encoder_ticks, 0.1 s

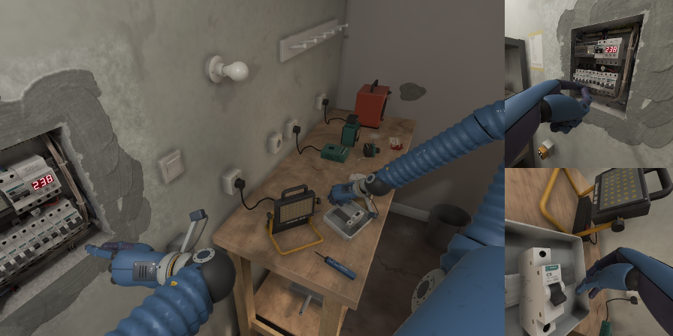R joints 24 141 -54 139 2 -16 83, 393 -664 69, 19 -48 -86, 95 31 4, 0, tips 16 33 145, 18 51 143, 5 42 140, -10 37 135. L joints 132 37 -98 131 45 -102 152, 648 59 381, 80 -29 -53, -52 -78 -36, 0, tips 34 -90 107, 29 -119 142, 6 -31 68, -9 -29 62. Torso joints 282. Camera 190 251 846, 47 -69 -55, -85 -53 -6
2319,3653,1431,3625,2067,1868,2989,0,16,33,145,18,51,143,5,42,140,-10,37,135,3552,2469,930,3536,2561,893,3778,0,34,-90,107,29,-119,142,6,-31,68,-9,-29,62,282

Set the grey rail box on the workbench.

2285,3626,1432,3637,2070,1800,3007,0,12,59,141,18,28,132,5,37,138,-10,37,135,3550,2471,929,3538,2560,893,3779,0,35,-90,107,30,-119,142,6,-30,68,-9,-28,62,283
